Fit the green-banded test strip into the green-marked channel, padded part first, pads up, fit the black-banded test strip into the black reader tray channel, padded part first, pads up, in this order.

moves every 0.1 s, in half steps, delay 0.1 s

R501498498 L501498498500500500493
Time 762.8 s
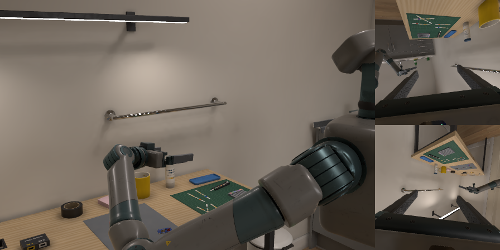C513 R632588611403518514484492402128e716648563 L487595552558519579419500559128e472621427

L503504509508504515500
L505512529520508536488
L509522551535514562500
L512530567546518580491
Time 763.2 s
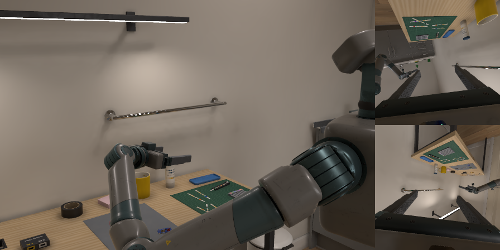C513 R632588611403519514484492402128e716648563 L488597556558521579423482561112e473622431

L513534578553522590500
L516536581554524595491
L518536583553526597500
L521538584553526599491
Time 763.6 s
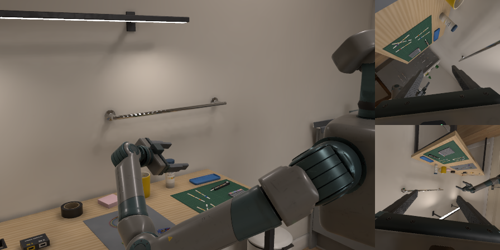C513 R632588611403519514484492402128e716648563 L490602567556526579448437558094e474625441

L523538585552528601500
L527538586552530601490
L531540586550534600500
L536540585548536599490
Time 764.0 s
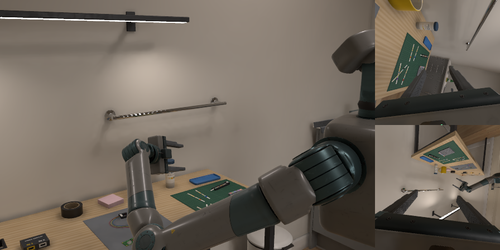C513 R632588611403519514484492402128e716648563 L493609581553533578500408538075e477627454

L538540584546538599500
L543540583544540598490
L547542582542542597500
L552540582540544599489
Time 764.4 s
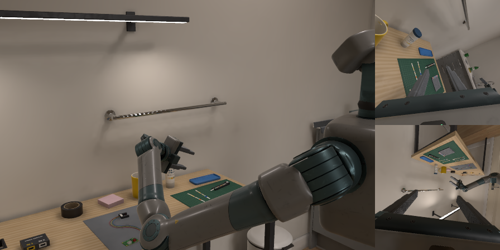C513 R632588611403519514484492402128e716648563 L500615595549541577555417508055e480626467

L556542581538548598500
L558542581536552598489
L561546580533558594500
L561550580530562591494
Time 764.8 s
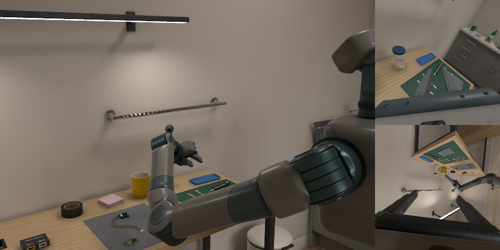C513 R632588611403519514484492402128e716648563 L509623609545551573587459474033e484623480

L557562573519560579500
L552578561507554563496
L546592546494546544500
L540600532485538527500
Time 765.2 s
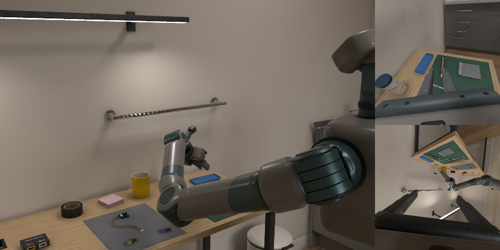C513 R632588611403519514484492402128e716648563 L519636622544565562580502441024e492615498

L535598522480530517500
L529586515480522510500
L520562509486516506500
L511534504491508503497
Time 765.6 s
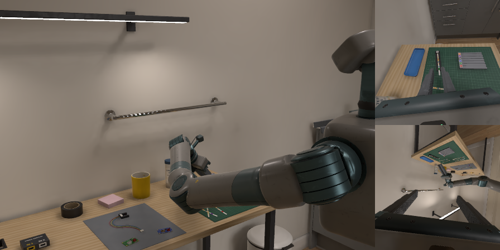C513 R632588611403519514484492402128e716648563 L523649625548573549571501430024e499613507

hold
L501502498499500502500
hold
hold
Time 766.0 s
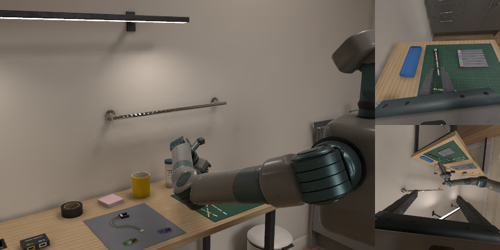C513 R632588611403519514484492402128e716648563 L524652626548575546569500428021e502611511

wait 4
L501496496
L502494494
hold
L499496496
hold
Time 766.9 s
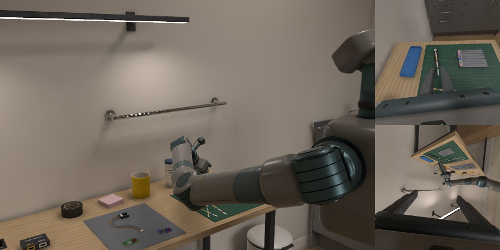C513 R632588611403519514484492402128e716648563 L524652626548575546570500428021e502612510

hold
hold
L508514502500500500495
L512530508
L514542509e521508513
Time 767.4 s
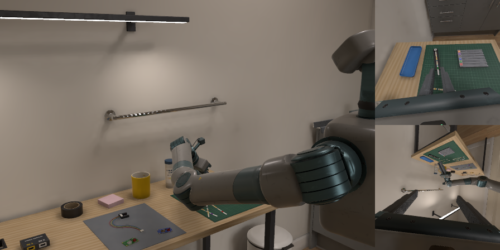C513 R632588611403519514484492402128e716648563 L525653626548575546569500428016e503612511

L510538507e516506509
L504524501
hold
hold
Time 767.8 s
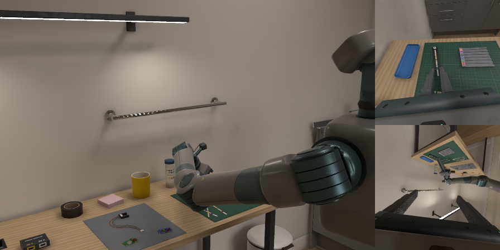C513 R632588611403519514484492402128e716648563 L526659627548575546569500428016e504613512

L501500498500500500491
L501498498
hold
hold
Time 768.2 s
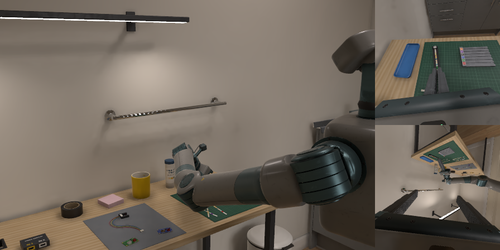C513 R632588611403519514484492402128e716648563 L526659627548575546569500428005e504613512

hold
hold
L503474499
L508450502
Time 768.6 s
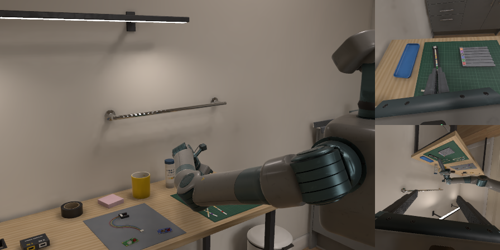C513 R632588611403519514484492402128e716648563 L526659627548575546569500428005e504613512

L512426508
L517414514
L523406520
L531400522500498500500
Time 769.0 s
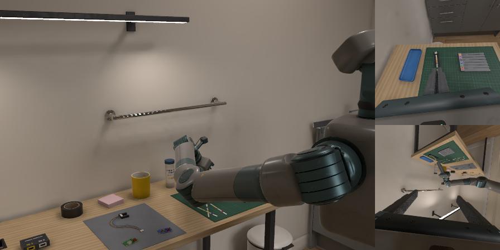C513 R632588611403519514484492402128e716648563 L528649629548575546570500428005e504607514

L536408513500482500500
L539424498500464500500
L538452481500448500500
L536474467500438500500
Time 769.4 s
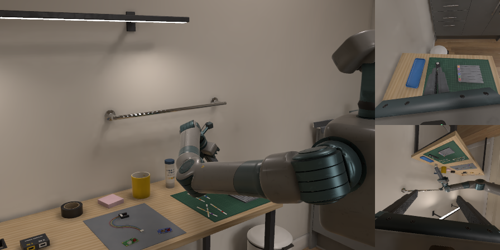C513 R632588612403518514484492402128e716648563 L533636632544575549575500434005e503603515

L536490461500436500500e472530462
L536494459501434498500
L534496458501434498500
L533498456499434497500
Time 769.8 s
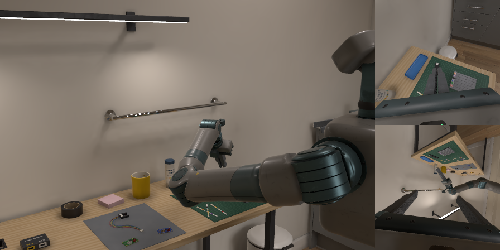C513 R632588611403518514484492402128e716648563 L539633626521576562595501468005e498610508

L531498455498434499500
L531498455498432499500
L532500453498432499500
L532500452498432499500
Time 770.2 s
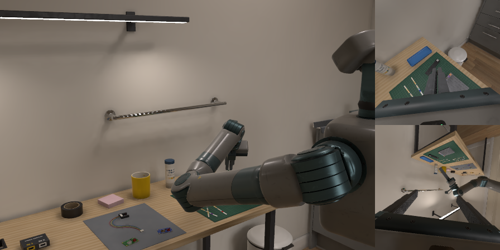C513 R632588611403519514484492402128e716648563 L543633620500576565600500500005e501612509

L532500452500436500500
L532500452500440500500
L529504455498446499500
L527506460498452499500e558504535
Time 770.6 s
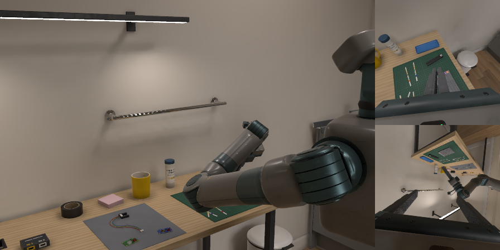C513 R632588611403519514484492402128e716648563 L549634613478576561594500535005e510616515

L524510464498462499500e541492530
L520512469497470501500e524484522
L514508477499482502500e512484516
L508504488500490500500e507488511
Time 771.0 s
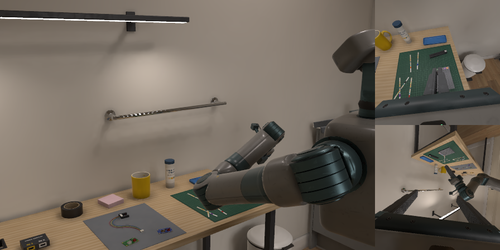C513 R632588611403519514484492402128e716648563 L553636606464577553582500557005e518615520

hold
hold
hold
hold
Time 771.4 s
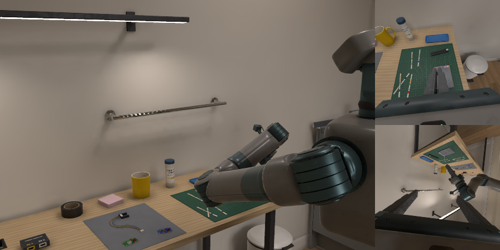C513 R632588611403519514484492402128e716648563 L554636606462577552580500559005e518614521

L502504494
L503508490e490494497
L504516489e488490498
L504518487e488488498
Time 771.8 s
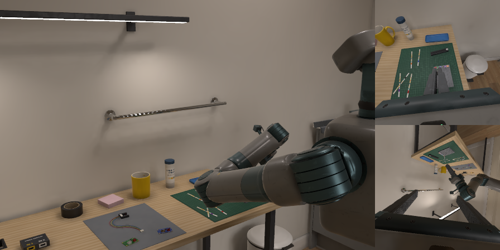C513 R632588611403519514484492402128e716648563 L554637605462577552580500559005e518615520

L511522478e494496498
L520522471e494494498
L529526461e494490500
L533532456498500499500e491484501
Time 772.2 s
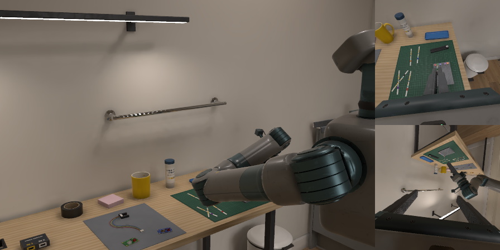C513 R632588611403518514484492402128e716648563 L556640603462577552580500559005e516613520

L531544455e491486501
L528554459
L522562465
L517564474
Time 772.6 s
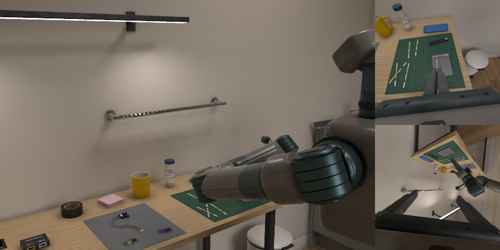C513 R632588611403519514484492402128e716648563 L561648596462577551580500560005e514613519

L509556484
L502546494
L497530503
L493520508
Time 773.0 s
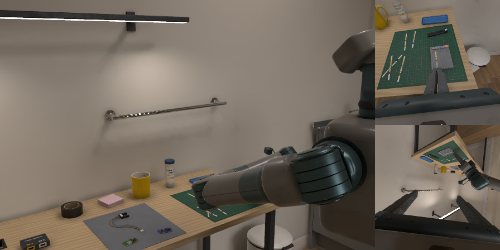C513 R632588611403519514484492402128e716648563 L562656593462577551580500560005e515617517

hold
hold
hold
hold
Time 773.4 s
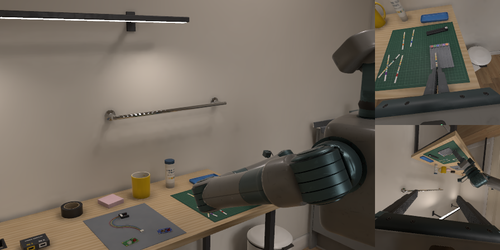C513 R632588611403519514484492402128e716648563 L562659595462577551580500559005e515618517

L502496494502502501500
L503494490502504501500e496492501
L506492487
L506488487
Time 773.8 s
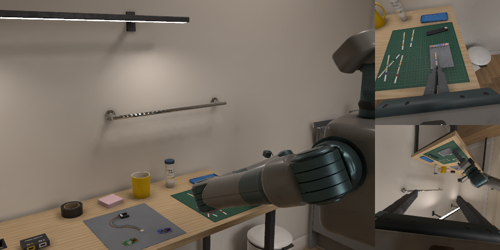C513 R632588611403519514484492402128e716648563 L562659594463577552581500559005e515618517

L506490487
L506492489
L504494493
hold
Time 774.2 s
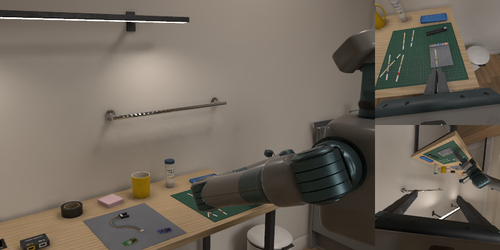C513 R632588611403519514484492402128e716648563 L563658593463577552582500558005e514617517

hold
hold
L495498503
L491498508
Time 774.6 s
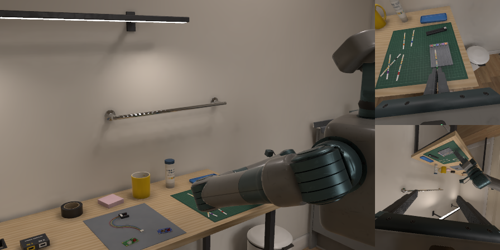C513 R632588611403519514484492402128e716648563 L563657592463577552581500558005e514617517

L490500512
L490500512
L493500508
L494500505
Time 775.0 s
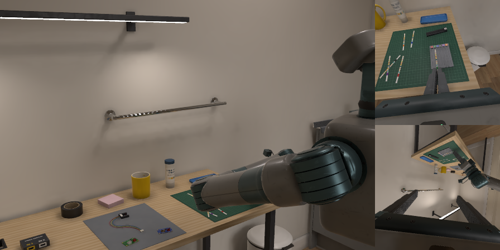C513 R632588611403519514484492402128e716648563 L562658594463577552581500558005e514617517

hold
hold
hold
hold
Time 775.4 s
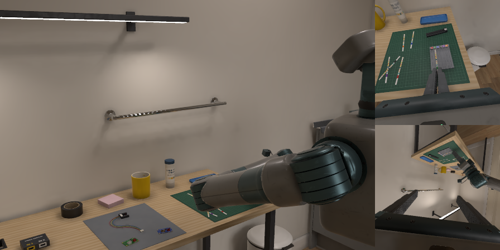C513 R632588611403519514484492402128e716648563 L561658595463577552581500558005e514617517

hold
hold
L501498498500500500510
hold
hold
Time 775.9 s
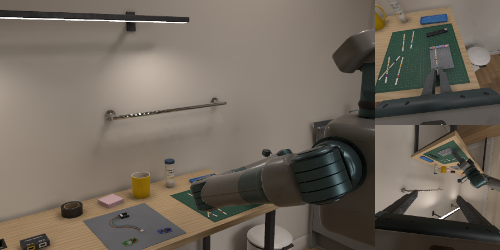C513 R632588611403519514484492402128e716648563 L561658595463577552581500558015e514617517

hold
L499492497500500500509
L499466491
L490436484500498500500
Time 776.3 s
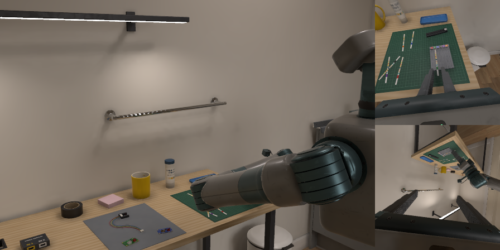C513 R632588611403519514484492402128e716648563 L561657595463577552581500558024e514617517

L459420477500494500500e460440502
L421422471500492500500e426404489
L387432466500488500500e404392472
L369442464500486500500e400412451
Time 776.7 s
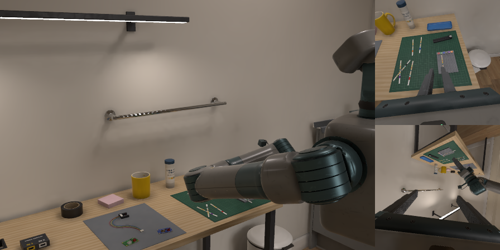C513 R632588611403518514484492402128e716648563 L554646592461577551580500560024e509609517

L363448463500486500500e408436439
L362450465500486500500
L365452463500486500500
L365454463500486500500
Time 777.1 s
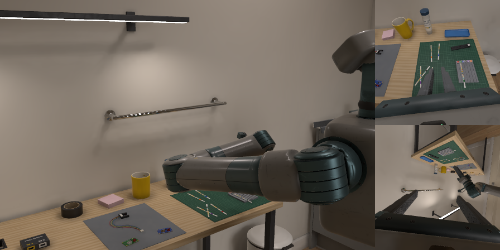C513 R632588611403518514484492402128e716648563 L532638586458577548575500566024e493597508

L365454457500486500500e429468419
L365458451499486502500e432468416
L368460441499484502500e434468410
L371464432500484500500e440474405
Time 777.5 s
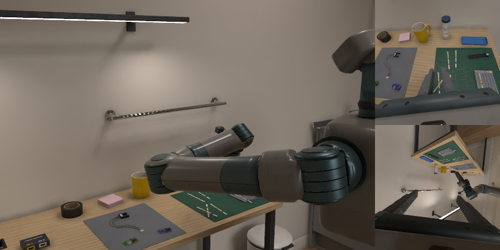C513 R632588611403518514484492402128e716648563 L510631580454577545570500572024e481592495

L376468423500484500500e444478400
L379474413500484500500e445482390
L382476408500484500500
L386480403500486500500
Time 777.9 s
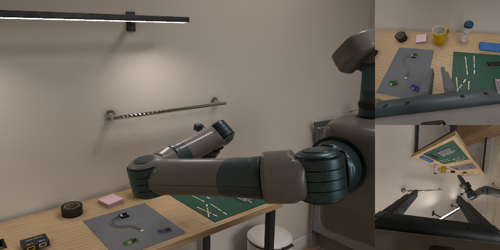C513 R632588611403518514484492402128e716648563 L488626566450577540562500578024e469587474

L389482402499486502500
L389482400499486502500e467488378
L390482398499484502500e473484380
L393482395500484500500e479484376
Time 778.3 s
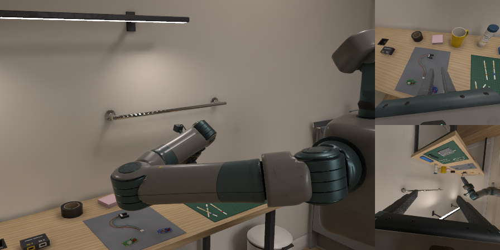C513 R632588611403518514484492402128e716648563 L472624553447577537557500582024e464586459

L396482391500484500500e486484380
L399484388500484500508e490484373
L405486384500484500500
L410486379500484500505
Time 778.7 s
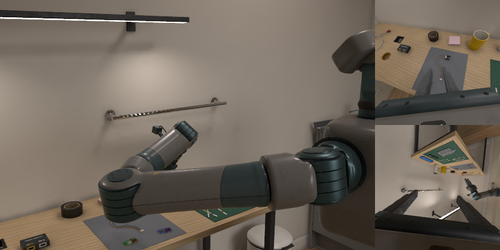C513 R632588611403518514484492402128e716648563 L455621535444577532550500587032e461584439

L418488375500484500500
L424488371500484500507
L427490368500484500500e523484375
L429490366500484500506e529482377
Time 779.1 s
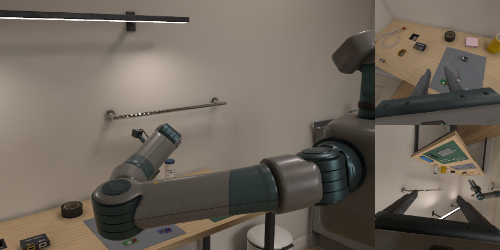C513 R632588611403518514484492402128e716648563 L440619513442577527541500591044e463581413

L432490365500484500500e534480379
L432490365500484500506e539480384
L431490367499484502500e543478386
L434490370499484502504
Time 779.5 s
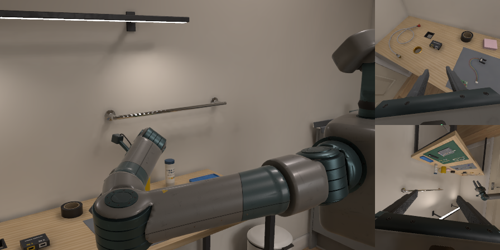C513 R632588611403519514484492402128e716648563 L430618494440577522534500594056e467579398

L442490385500486500500
L454490408500490500500
L471494440
L485496468500496500500
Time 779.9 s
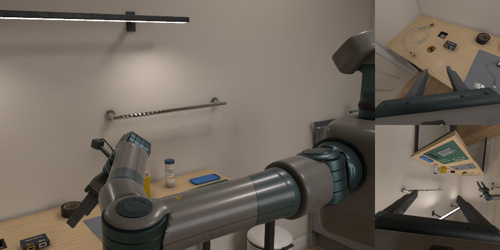C513 R631588611403519514484492402128e716648563 L421617477438577518527500596060e474576383

hold
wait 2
L503498499
hold
hold
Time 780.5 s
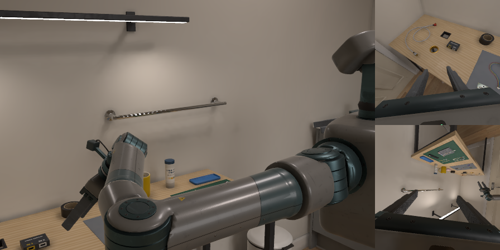C513 R631588611403519514484492402128e716648563 L420617474438577517526500597060e476576380

L504500501
hold
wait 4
R499498496499498502500
R494496492497496503500
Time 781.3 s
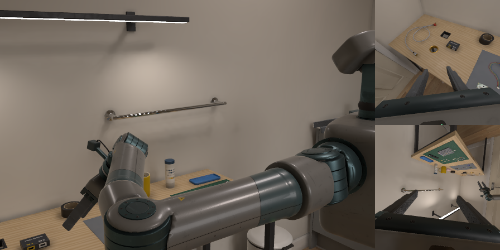C513 R631588611403519514484492402128e716648563 L420617474438577517526500597060e476576380

R489492488494494505500
R482490484492492506500
R478486478487488506500
R471484472484484510500
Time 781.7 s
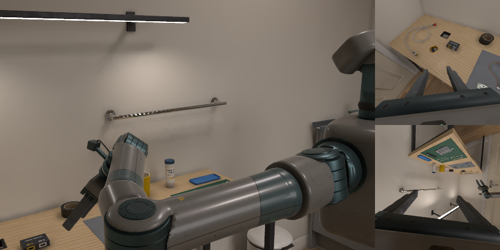C513 R630587610402517511487489401128e715649564 L420617474438577517526500597060e476576380

R467480466480480510500
R464476461477478514500
R461472456473474512500
R461468452470472514500
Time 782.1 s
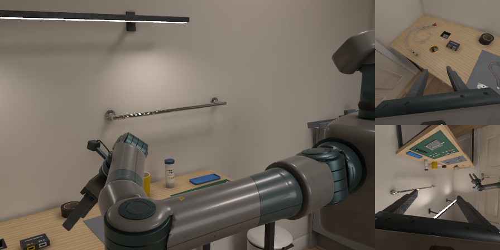C513 R624584604401511498499477403128e714648567 L420617475438577517526500597060e476576380

R458462447466468514500
R459460443462466515500
R461456439456462513500
R463452438452460512500
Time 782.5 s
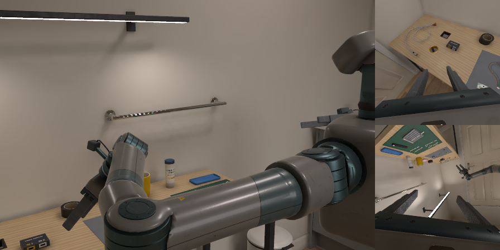C513 R617578596402502479519459410128e711647572 L420617474438577517526500597060e476576380

R468448437446456510500
R471444438443454507500
R475442442439452506500
R477438447435450500500
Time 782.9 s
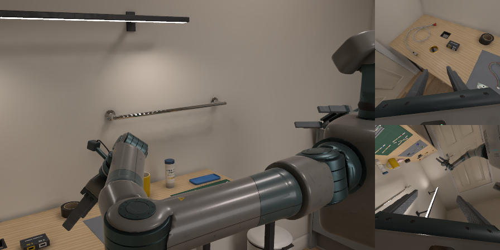C513 R611570586410487457541437433128e707645578 L420617474438577517526500597060e476576380

R479436453432448497500
R481434460427444493500e478480537
R481434469424442488500
R479436479421440483500
